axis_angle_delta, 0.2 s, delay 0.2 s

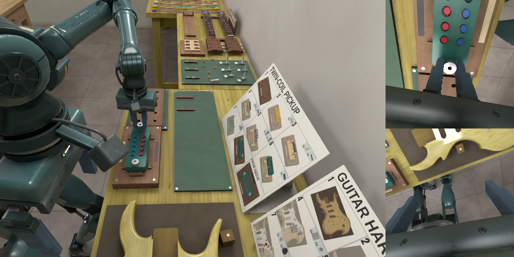R 364 -220 1163, 0 0 -100, 0 -100 0, 110. L 338 200 928, 0 0 -100, -100 -1 0, 20. Base. Camera 525 -386 1471, -2 73 -68, 100 7 5

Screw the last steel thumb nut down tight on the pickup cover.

right position: 0.0 0.0 0.0
left position: 0.0 0.0 -0.6; gripper: 1.4
base: 0.0 0.0 0.0
